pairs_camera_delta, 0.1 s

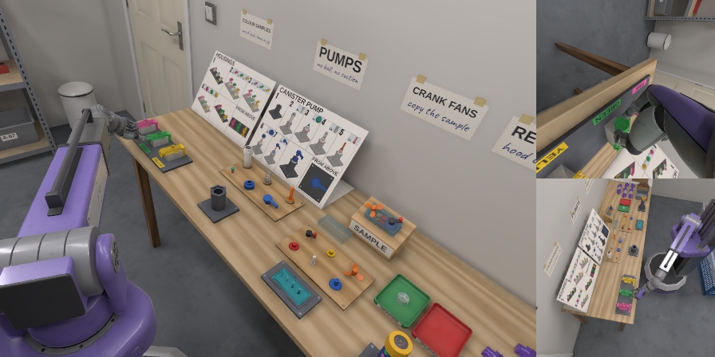R -484 -154 1222, 70 24 68, -65 -19 74, 6, tips 15 28 121, 16 65 123, 7 32 70, -8 29 64, -17 31 57. Base. Camera 745, 10 -77 -63

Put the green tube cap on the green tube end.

position x=+2 y=-1 z=+2 grip=-6 thumb thumb_x=+3 thumb_y=+21 thumb_z=-8 index index_x=+3 index_y=-22 index_z=-6 middle middle_x=+0 middle_y=+0 middle_z=+0 ring ring_x=+0 ring_y=+0 ring_z=-1 little little_x=+1 little_y=+0 little_z=+1 | base forward=+0 left=+0 turn_left=+0.0
